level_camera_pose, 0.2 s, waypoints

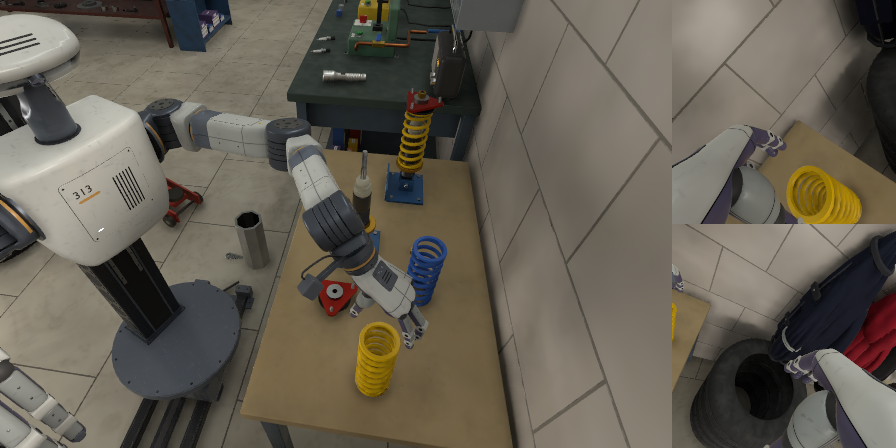R -273 345 112, 0 100 0, 86 0 -52, 96, tips 15 -12 123, 21 106 124, 4 106 125, -13 107 122, -28 104 102. L 82 587 314, 0 100 0, -88 0 47, 92, tips 15 7 125, 24 -100 125, 6 -100 125, -10 -41 66, -22 -39 59. Base. Camera 840, 0 73 69, 100 0 0
R432586278500600500586500448096t500500500i500500500m500500500r500500500l500500500 L521647329500600500412500547092t500500500i500500500m500500500r500500500l500500500 B500500500

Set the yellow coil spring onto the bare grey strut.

L521651329500600500412500547093
